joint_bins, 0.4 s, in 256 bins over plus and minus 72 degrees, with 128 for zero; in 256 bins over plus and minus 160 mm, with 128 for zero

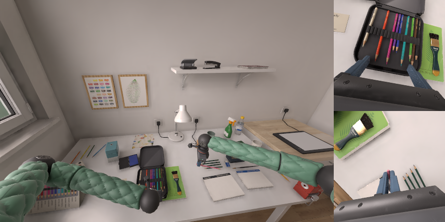R joints 69 39 -88 98 74 -77 -28, 765 -127 95, 0 8 -100, 100 -4 -1, 7. L joints 61 47 -104 132 17 -90 110, 545 156 51, 54 14 -83, 26 -97 0, 104. Torso joints 739. Base. Camera 153 12 791, 89 13 -43, 14 -99 0

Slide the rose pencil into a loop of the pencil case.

127 110 131 120 121 125 177 0 128 128 128 128 128 128 128 240 128 128 128 128
